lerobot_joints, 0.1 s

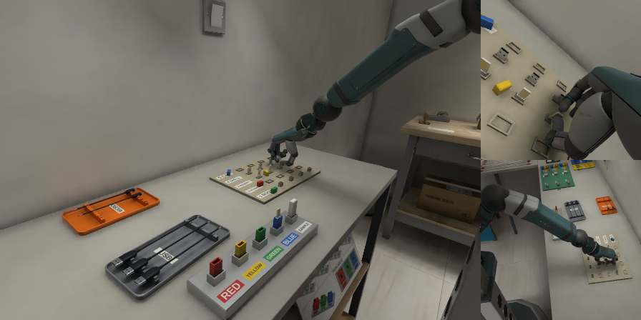R joints 97 39 96 6 0, 1 -643 20, -1 -5 -100, -11 -99 5, 4, tips 18 33 107, 18 61 107, 7 43 74. Torso joints 517. Base. Camera 706 -220 328, -72 -60 -35, -66 75 5
{"j1.pos": 96.5, "j2.pos": 38.6, "j3.pos": 95.5, "j4.pos": 6.0, "j5.pos": 0.0, "grip.pos": 4, "thumb_x.pos": 17.6, "thumb_y.pos": 33.1, "thumb_z.pos": 106.7, "index_x.pos": 18.0, "index_y.pos": 60.9, "index_z.pos": 107.5, "middle_x.pos": 6.7, "middle_y.pos": 43.5, "middle_z.pos": 73.7, "t1.pos": 516.9, "forward.pos": 0.0, "left.pos": 0.0, "turn_left.pos": 0.0}

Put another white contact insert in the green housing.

{"j1.pos": 96.5, "j2.pos": 38.6, "j3.pos": 95.5, "j4.pos": 6.0, "j5.pos": 0.0, "grip.pos": 3, "thumb_x.pos": 17.6, "thumb_y.pos": 35.2, "thumb_z.pos": 106.7, "index_x.pos": 18.0, "index_y.pos": 58.3, "index_z.pos": 108.0, "middle_x.pos": 6.7, "middle_y.pos": 43.5, "middle_z.pos": 73.9, "t1.pos": 516.9, "forward.pos": 0.1, "left.pos": 0.0, "turn_left.pos": 0.0}
